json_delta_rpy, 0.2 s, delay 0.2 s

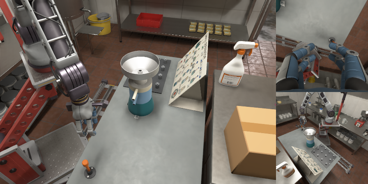R 219 -485 1006, -2 -4 -100, -50 -87 4, 38, tips 18 -27 147, 18 27 146, -18 27 147, -18 -27 147. Base. Camera 153 -955 1625, 37 60 -71, 83 -55 -3

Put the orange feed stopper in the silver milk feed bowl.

{"arm": {"position": {"x": -27.3, "y": -15.1, "z": -27.4}, "rotation": {"roll": 1.0, "pitch": -0.4, "yaw": 0.0}}}
